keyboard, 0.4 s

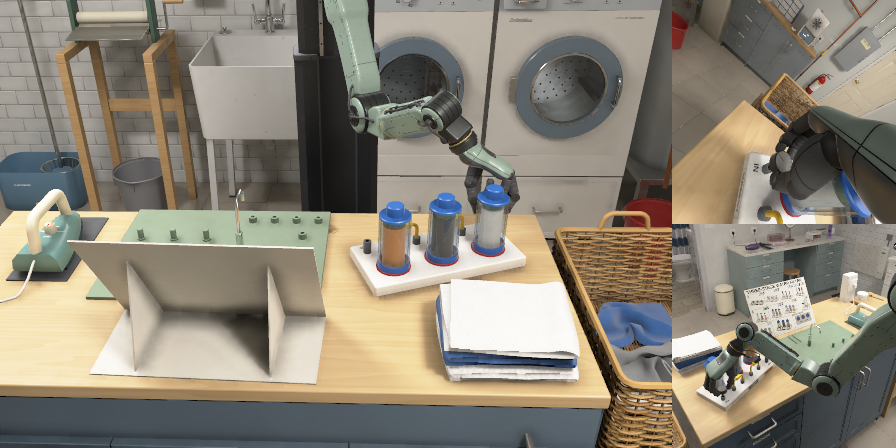R 340 775 1376, -2 99 -12, 99 1 -11, 30, tips 19 31 148, 31 80 150, 8 80 149, -13 52 68. Camera 1725, -1 51 86, 100 2 0

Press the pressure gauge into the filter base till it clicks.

> f1 s1 x15
